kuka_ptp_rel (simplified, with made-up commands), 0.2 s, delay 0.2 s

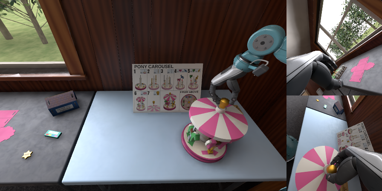R joints 63 91 -49 112 95 -84 -6, 356 -448 298, -37 -18 -91, 81 42 -41, 27, tips 15 25 124, 22 67 126, 4 67 125. L joints 33 104 -73 139 -28 -72 126, 388 484 257, 57 31 -76, -67 -36 -65, 38, tips 15 -20 125, 21 -74 126, 4 -74 126. Torso joints 338. Base. Head -22 41. Camera 135 -31 642, 70 -28 -66, -37 -93 0

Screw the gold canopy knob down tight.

R: PTP_REL {A1 -0.86, A2 0.75, A3 0.66, A4 2.07, A5 -3.92, A6 -2.47, A7 24.18}
R: GRIP(12.6)
L: PTP_REL {A1 -0.02, A2 0.06, A3 -0.04, A4 -0.01, A5 -0.06, A6 0.02, A7 0.10}
